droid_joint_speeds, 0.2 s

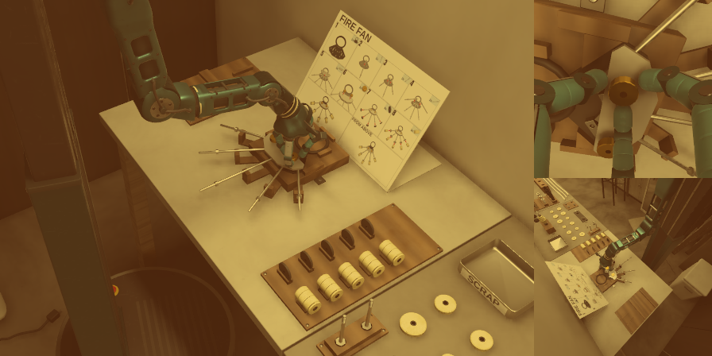R joints -9 0 84 -8 -43 -167, 447 47 67, 3 0 -100, -100 -1 -3, 32, tips 0 -24 152, 21 12 152, -21 12 153. Torso joints 844. Base. Camera 13 -1200 1324, 20 67 -71, 96 -27 1

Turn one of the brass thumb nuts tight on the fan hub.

[0.00, -0.01, 0.00, 0.01, 0.04, -0.04, 0.78, 0.000, 0.000, 0.000, 0.000, 0.000, 0.000, 0.000, 0.000, 0.000, 0.000, 0.000, 0.000, 0.00]
